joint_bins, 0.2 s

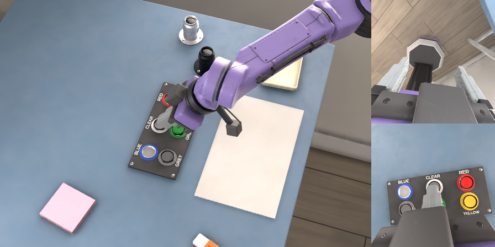R joints 112 57 66 73 -82 -81 82, 666 -493 33, 43 -35 -83, -63 -78 0, 0. L joints 132 11 82 87 93 114 -144, 406 -41 171, 0 0 -100, 0 -100 0, 94. Torso joints 598. Camera 874 167 1077, -19 -51 -84, -93 37 -1

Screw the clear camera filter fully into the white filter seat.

142 158 127 160 127 122 115 109 128 127 128 127 128 128 127 255 128
